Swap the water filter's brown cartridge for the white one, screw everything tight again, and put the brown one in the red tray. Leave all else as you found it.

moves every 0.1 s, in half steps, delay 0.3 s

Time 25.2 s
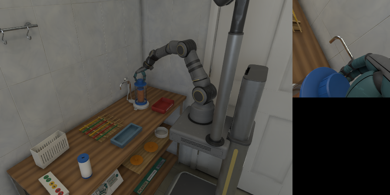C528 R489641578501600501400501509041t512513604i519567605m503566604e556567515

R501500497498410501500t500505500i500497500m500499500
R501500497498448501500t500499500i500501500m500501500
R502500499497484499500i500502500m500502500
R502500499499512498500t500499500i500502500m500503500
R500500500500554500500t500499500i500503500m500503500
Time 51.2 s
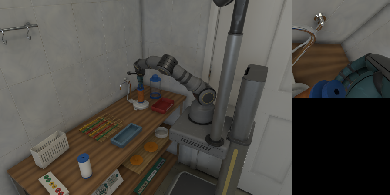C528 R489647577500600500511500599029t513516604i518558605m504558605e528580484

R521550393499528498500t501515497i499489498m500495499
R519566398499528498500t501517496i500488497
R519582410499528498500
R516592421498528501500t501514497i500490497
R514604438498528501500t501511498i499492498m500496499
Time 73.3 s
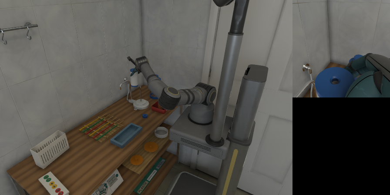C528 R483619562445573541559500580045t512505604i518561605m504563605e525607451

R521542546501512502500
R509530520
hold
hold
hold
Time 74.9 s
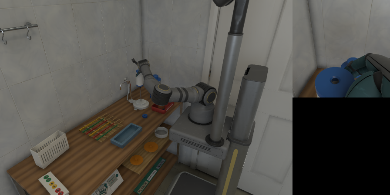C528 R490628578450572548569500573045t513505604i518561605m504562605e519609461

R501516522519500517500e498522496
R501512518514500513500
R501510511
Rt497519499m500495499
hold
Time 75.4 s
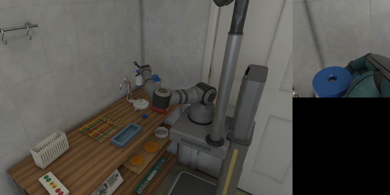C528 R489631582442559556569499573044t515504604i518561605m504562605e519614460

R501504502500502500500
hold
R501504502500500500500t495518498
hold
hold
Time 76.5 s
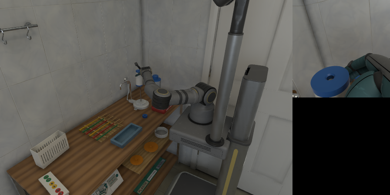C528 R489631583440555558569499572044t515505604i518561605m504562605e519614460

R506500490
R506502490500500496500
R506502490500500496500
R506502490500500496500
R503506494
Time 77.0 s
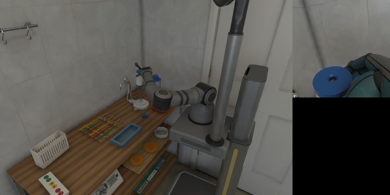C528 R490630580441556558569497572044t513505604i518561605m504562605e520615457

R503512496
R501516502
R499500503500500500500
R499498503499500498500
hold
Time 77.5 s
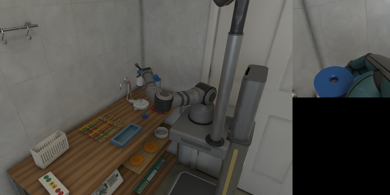C528 R491631579442556559569495572045t513505604i519561605m504563605e520616456

hold
Rt499518499i499490498m500493498
hold
hold
R501496502
R501488502t501518499
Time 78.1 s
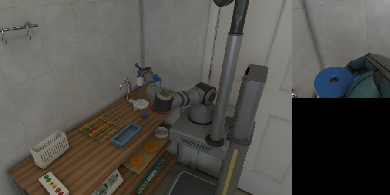C528 R491630579442557559569495572045t511505604i518561605m504563605e520616456

R501486502
hold
hold
hold
R499496503491500496500t503518499
R498494505481500494500
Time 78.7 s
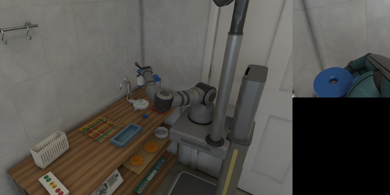C528 R491629579442557559569495572045t510505604i518561605m504563605e520615456

R498494505477500495500
R498496505479500495500
R499496503487500498500t503518499
R499498503
hold
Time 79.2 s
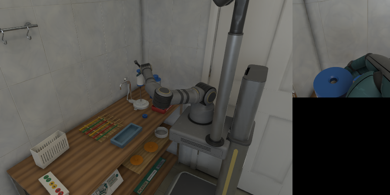C528 R491628579444564552569500573045t511505604i518561605m504563605e520610459

hold
hold
hold
R502504499501500497500
R502508499502500495500
R502512499503500494500
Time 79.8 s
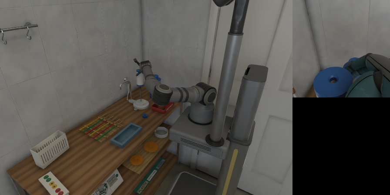C528 R490628579445567550569503573045t512505604i518561605m504563605e519609460

R503512501
R501512502
R501512502
R501512502
R501512502
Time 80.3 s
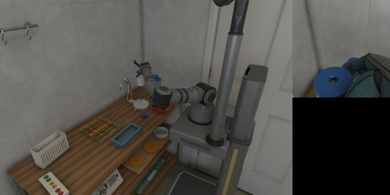C528 R491630579447568551569499573045t512505604i518561605m504563605e519611460

R500510500
Rt503518499i499490498
hold
hold
R501472502
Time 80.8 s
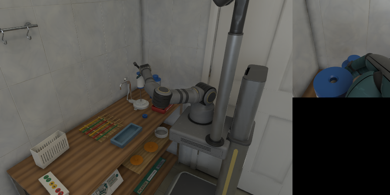C528 R491633579447568551569499573045t512505604i518561605m504563605e519612459

R501446502
R501424502e500478509
R503420501
R501418502
R502420504t500518499
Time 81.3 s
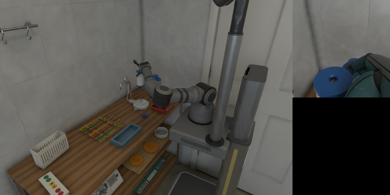C528 R491628579447568551569499573045t514505604i517561605m504562605e519610460

R501440502
hold
R501522502
R501570502
R501608502e496544484
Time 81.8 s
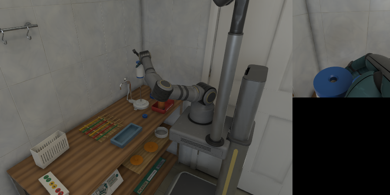C528 R491612579447568551569499573045t513505604i517561605m504562605e520604462

R501624502e496552484
R501630502e496552489
R503630501e498546492
R503628501e497550495
R503622501
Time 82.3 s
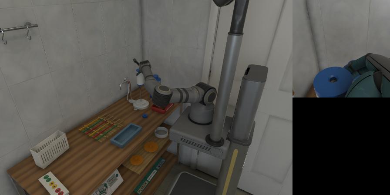C528 R491633579447567551569499573045t513505604i517561605m504562605e519613459

R503604501
R501582502
R500556500
R500536500t500514500i500492499m500495499
R503518501t500505500i500497500m500498500
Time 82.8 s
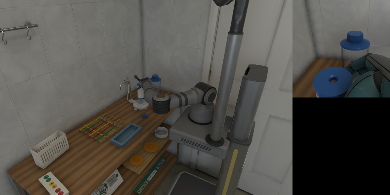C528 R491657579447567551569499573045t513505604i517561605m504562605e519621459

Rt500499500i500501500m500501500
R501502502t500499500i500501500m500501500
Rt500499500i500502500m500502500
Rt500498500i500503500m500503500
Rt500495500i500508500m500507500
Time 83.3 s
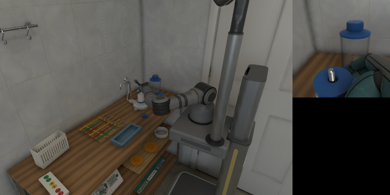C528 R491664579447567551569499573047t513503604i517562605m503563606e519624459

Rt500494500i500512500m500512500
Rt500498500
Rt500502500i500506500
Rt500505500
hold
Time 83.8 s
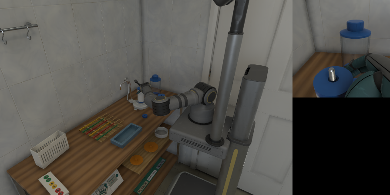C528 R491664579447568551569499573063t513497604i517572605m503573606e519624459

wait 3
R511476492t500496500i500505500m500504500
R522450481e509476475
R530426472497500499500
R533420464495498496500
R527434449488496486500
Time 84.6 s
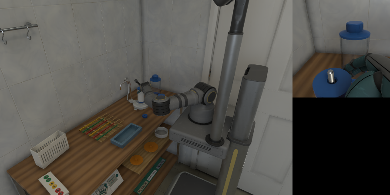C528 R492662578447568551569499573066t513500604i517579606m503578606e519623459

R520456432480492479500
R509484422476492472500
R503506418472490470500t500504500i500498500m500498500e528492460
R499526419473490467500t500506500i500496500m500496500
R495538421473490467500i500496500m500496500
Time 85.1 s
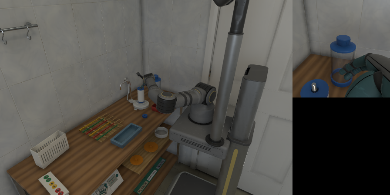C528 R498648566451576543566500575070t513498604i517581605m503580606e524614450

R493552429474490469500t500505500i500496500m500495500
R492562436474490469500t500504500i500496500m500495500
R492572448475490468500i500496500
R492578456475490466500t500502500i500499500m500499500
R493584470477490467500t500508500i500496500m500498499e483520519
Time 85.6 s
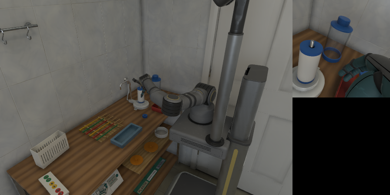C528 R498656548470592523560499580059t513504604i517576605m503575606e529613443

R494582481478490469500t500502500i500499500m500499500e478522526
R495570491481490474500t500507500i500495500m500497500e480522522
R498554496485494481500t500497500i501500500m500500501
R498532501492496489500m500501500
Ri500502500m500501500
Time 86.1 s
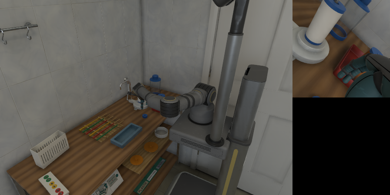C528 R497674539494600505554499584049t513510604i517572605m503572605e527617445

hold
hold
R501518502t500502500i500498500m500497500
R499538503501500502500t500504500m500499500
R499548503t500509500i500495500m500497500
R498542501t500501500i500499500m500499500
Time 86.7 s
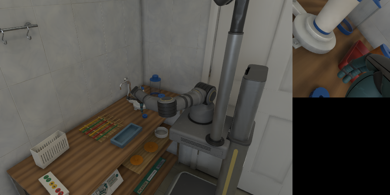C528 R497680538501600500552500586052t513507604i517572606m503572606e525619448

R501534502i500499500
R501530502498500501500m500499500
R501518502
hold
hold
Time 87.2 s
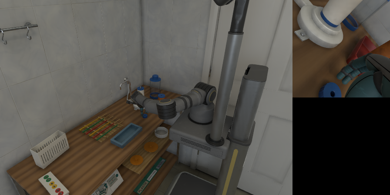C528 R496688538500600500552500586045t513512605i518568606m503569606e524622449

Rt500503500i500497500m500497500
Rt500505500i500495500m500495500
Ri500495500m500494500
Rt500505500i500495500m500494500
Rt500504500i500494500m500494500
Rt500504500i500494500m500494500
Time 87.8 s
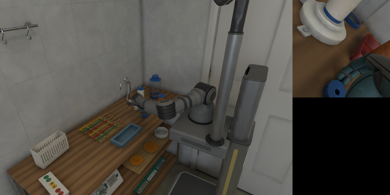C528 R496691538500600500552500586041t513512605i517566606m504566606e524623449

Rt500499500i500494500m500497500
Rt500504499i500497499m500499499
Rt500512498i500495499m500498499
Rt501519496i500492497m500496498
Ri500491497m500495498
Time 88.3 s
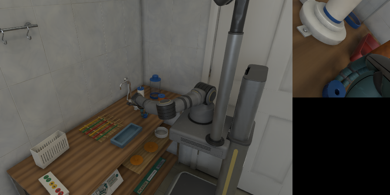C528 R496691538500600500552500586032t513515605i518559606m503559606e524623449

Rt501517496i499489497m500493498
hold
hold
R499472503500490500500
R500442504500480500500e510470485
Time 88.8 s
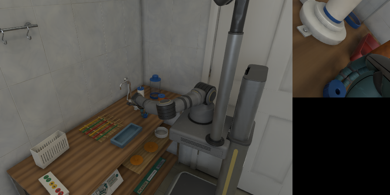C528 R496691538500600500552500586029t513518604i518559605m503559605e524623449

R500410509500470500500e514450481
R499394514500464500500e516438484
R496384525500460500500e513428495
R494386535500460500500
R493390550500460500500
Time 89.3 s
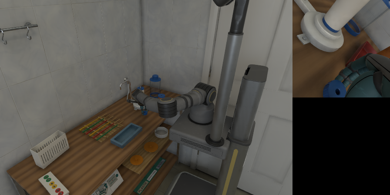C528 R496680539500600500540500592029t513517604i517559605m503559605e526615446

R490396560500460500500
R487406576500458500500
R485418586500460500500
R484434600500460500500e491434587
R484450607503460501500e491444601
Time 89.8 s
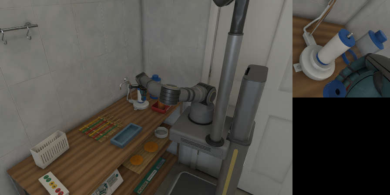C528 R494655548500600499510501600029t513517604i517559605m503559605e527597453

R483472610503460501500e493454609
R482494601501462502500e497466607
R486516574500470500500e501478584
R492530543501478502500e502488554
R496526518501488502500
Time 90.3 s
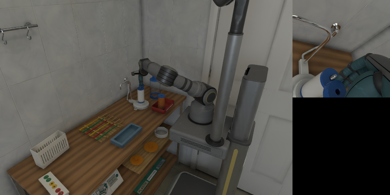C528 R491643568500600500481500598029t513517604i517559605m503559605e525586470

hold
hold
hold
hold
R500502500
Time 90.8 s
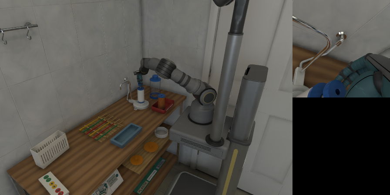C528 R489647578500600500466500594029t513517604i517559605m503559605e525584482

R500506500
R500508500
R500510500
R500512500
R500514500
R501514502
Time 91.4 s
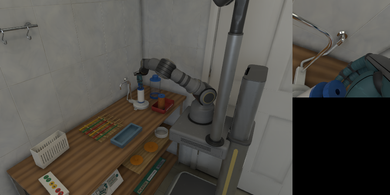C528 R489648578499600500466500594029t513517604i517559605m503559605e525584482

R501514502
R501514502
R501512502
hold
R501504502
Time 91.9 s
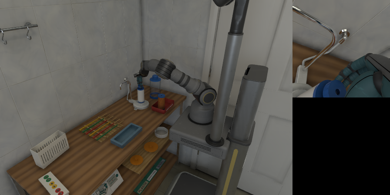C528 R489651578499600500466500594029t513517604i517559605m503559605e525584483

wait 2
R501502502497544499500
R502502504497590499500
R501502502499624498500
R501502502501634497500e455628530
R504502503501636497500
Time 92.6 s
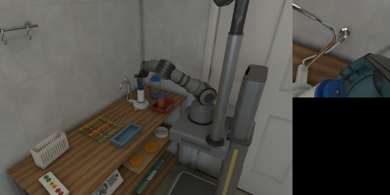C528 R489652578499600499472500596029t513517604i518559605m503558605e523586482

R504502503501630497500t501513497i500492498m501495498
R505502502502596499500t501504500i500497500m500498500
R504502500502556499500t501499500i500501500m500501500
R504500498500518500500t501499500i500502500
R502502499500494500500t501499500i500502500m500502500
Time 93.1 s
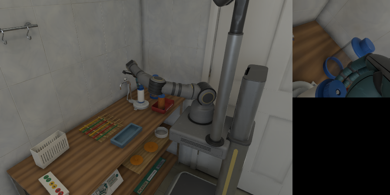C528 R489652579499600499570501571029t511517604i518558605m503559605e515611494

R500500500500472500500t500498500i500502500m500503500
R500500500500454500500t500495500i500506500m500507500e494494451
R500498500500442500500t500489500i500511500m500512500
R500498500500438500500t500488500i500514500m500514500
R500498500500438500500t501492500
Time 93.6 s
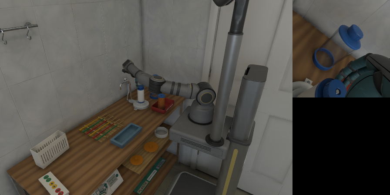C528 R489652578500600500576500565034t512514604i518561605m503561605e515611494

R500500504500442500500
R499500528502460499500m501502500
R498500551
R500500557e498510551
R504500548
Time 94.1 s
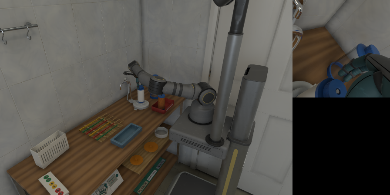C528 R489652578500600499539501592061t513503605i518576605m503576606e515606483

R511500537
R522500531t497508501
R532500521t494509501
R538500511t490510501
R539500497t488509501
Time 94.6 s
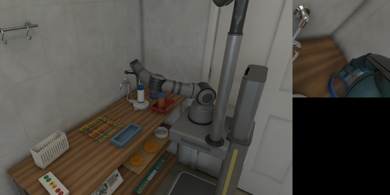C528 R488652588500600500531500595068t518496604i518576605m504577606e515606490

R537500484t486507500
R526502472t483500500
R510502465t485495498
R492502465t489491498
R482500471t494489499
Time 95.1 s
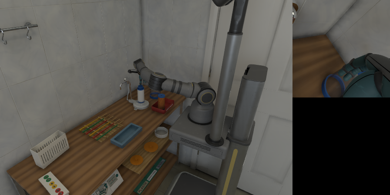C528 R496652589500600500532500595051t516513605i518576605m504577606e516604489

R474500482t499491499
R471500493t502493500
R472500506t505495500
R476500518t508498501
R483500528t510500501
